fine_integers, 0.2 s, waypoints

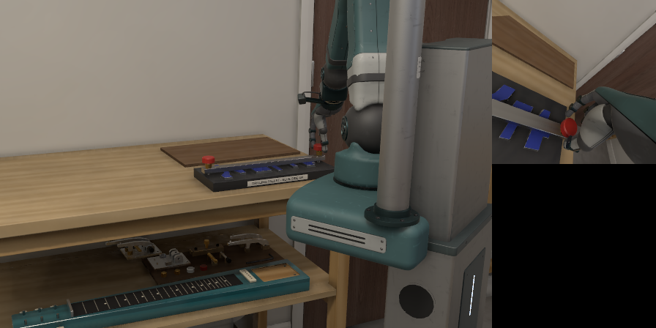R 359 -343 71, 1 0 -100, 63 -78 1, 19, tips 5 22 125, 28 67 126, 6 44 70. Base. Camera -416 1090 454, 56 -79 -26, -81 -58 1
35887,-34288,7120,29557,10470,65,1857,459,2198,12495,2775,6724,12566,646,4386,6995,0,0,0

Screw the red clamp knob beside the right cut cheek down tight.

35874,-34290,7111,29556,10533,112,0,504,3782,12386,2703,5172,12346,645,4383,6918,-3,1,-7
